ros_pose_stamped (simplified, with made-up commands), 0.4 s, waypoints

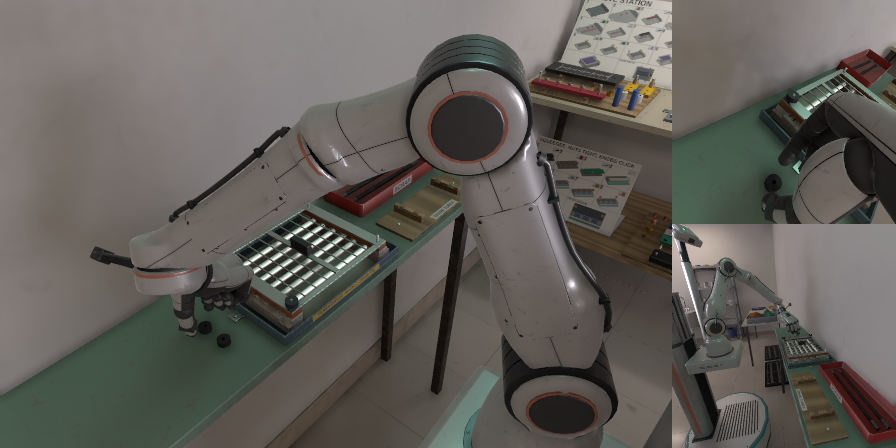R 611 128 908, 19 9 -98, 39 -92 -1, 24, tips 21 35 176, 22 98 178, 9 62 105, -14 57 94, -31 55 85. Base. Camera 2 470 1570, 53 -62 -58, -77 -64 -2
pose: {position: {x: 0.6112, y: 0.1281, z: 0.9081}, orientation: {x: -0.975, y: -0.198, z: -0.101, w: 0.024}}
gripper: {position: 0.0235}
thumb: {thumb_x: 0.0214, thumb_y: 0.0352, thumb_z: 0.1761}
index: {index_x: 0.0216, index_y: 0.0981, index_z: 0.1778}
middle: {middle_x: 0.0090, middle_y: 0.0619, middle_z: 0.1049}
ring: {ring_x: -0.0138, ring_y: 0.0573, ring_z: 0.0939}
little: {little_x: -0.0306, little_y: 0.0555, little_z: 0.0848}
base: {forward: 0.0000, left: 0.0000, turn_left: 0.000}

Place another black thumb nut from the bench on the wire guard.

pose: {position: {x: 0.6123, y: 0.1211, z: 0.8840}, orientation: {x: -0.975, y: -0.198, z: -0.100, w: 0.023}}
gripper: {position: 0.0237}
thumb: {thumb_x: 0.0212, thumb_y: 0.0353, thumb_z: 0.1759}
index: {index_x: 0.0212, index_y: 0.0981, index_z: 0.1787}
middle: {middle_x: 0.0089, middle_y: 0.0620, middle_z: 0.1052}
little: {little_x: -0.0301, little_y: 0.0560, little_z: 0.0842}
base: {forward: 0.0002, left: 0.0000, turn_left: 0.000}
